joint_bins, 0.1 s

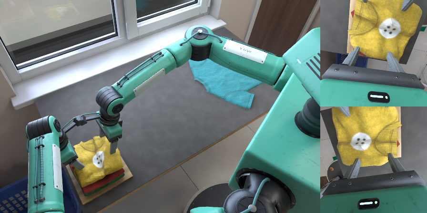R joints 94 -5 -101 73 96 -68 7, 582 202 103, 6 20 -98, 94 -33 -1, 75. L joints 82 53 -84 89 97 -86 -74, 627 315 104, -7 -20 -98, -94 33 -1, 75. Torso joints 504. Base. Camera 133 499 921, 37 -52 -77, -80 -60 2

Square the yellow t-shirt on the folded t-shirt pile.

126 128 127 128 127 130 128 175 129 128 123 128 129 132 127 173 128 128 128 128
